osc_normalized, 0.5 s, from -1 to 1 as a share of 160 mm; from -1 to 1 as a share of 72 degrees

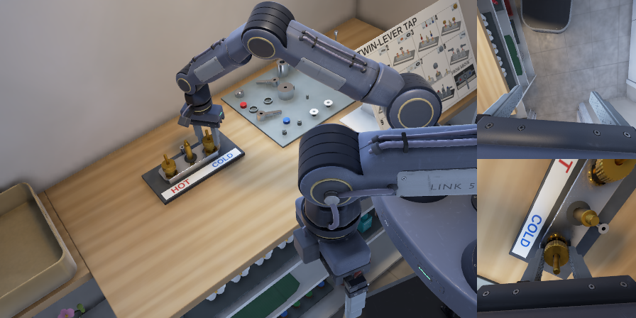R 446 -574 62, 0 0 -100, 77 -64 0, 38. L 427 127 382, 0 0 -100, 0 100 0, 110. Base. Camera 591 428 974, -15 -69 -71, -93 35 -14

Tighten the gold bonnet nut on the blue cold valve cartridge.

[0.001, -0.004, -0.001, 0.000, -0.001, -0.823, 0.45, 0.000, 0.000, 0.000, 0.000, 0.000, 0.000, -1.00, 0.000, 0.000, 0.000]
